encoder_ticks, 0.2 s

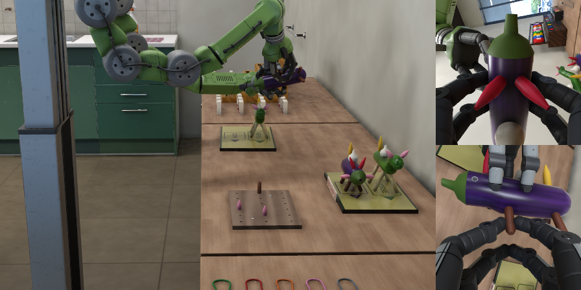R joints -13 22 48 57 159 130 135, 630 40 311, 24 49 -84, 87 28 41, 4, tips 18 -8 146, 18 13 146, -18 5 145, -18 -5 145. L joints 17 18 27 41 141 -114 -66, 619 102 286, 24 -94 23, 22 -18 -96, 39, tips 19 28 146, 18 -27 146, -18 -28 145, -18 31 146. Torso joints 780. Base. Camera 357 -1936 646, 3 96 -27, 100 -3 0
1900,2301,2593,2699,3858,3527,3580,4,18,-8,146,18,13,146,-18,5,145,-18,-5,145,2236,2249,2350,2520,3648,750,1296,39,19,28,146,18,-27,146,-18,-28,145,-18,31,146,780,0,0,2048

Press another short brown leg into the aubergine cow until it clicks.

1894,2298,2589,2700,3859,3520,3586,0,19,14,133,18,-20,127,-18,-24,126,-18,25,126,2230,2248,2353,2523,3648,755,1295,24,19,3,138,17,5,134,-19,6,131,-19,-5,133,780,0,0,2048
